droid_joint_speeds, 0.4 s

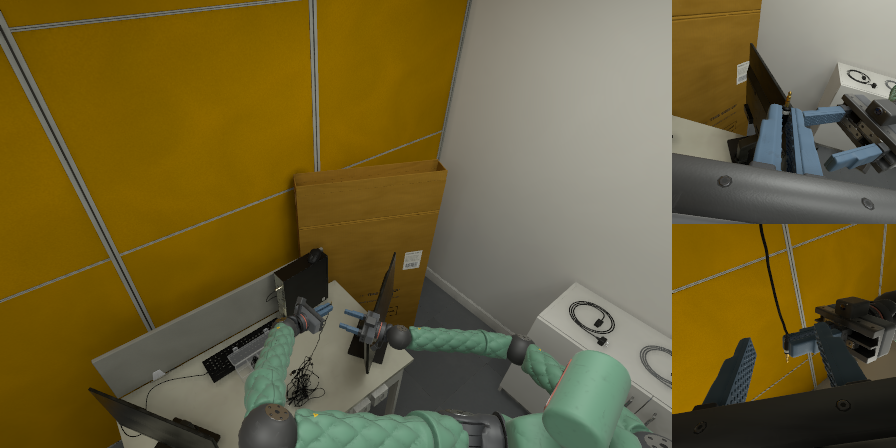R joints 63 -13 -83 97 -9 -25 69, 488 605 539, 17 98 11, -99 17 0, 55. L joints 35 128 -64 118 32 46 58, 494 670 587, 76 -60 -25, -62 -79 -1, 6. Torso joints 827. Camera -384 524 1702, 77 11 -63, 14 -99 1

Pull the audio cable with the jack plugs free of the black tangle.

[0.00, 0.00, 0.00, 0.00, 0.00, 0.00, 0.00, 0.50, 0.00, 0.00, 0.00, 0.00, 0.00, 0.00, 0.00, 1.00, 0.000]
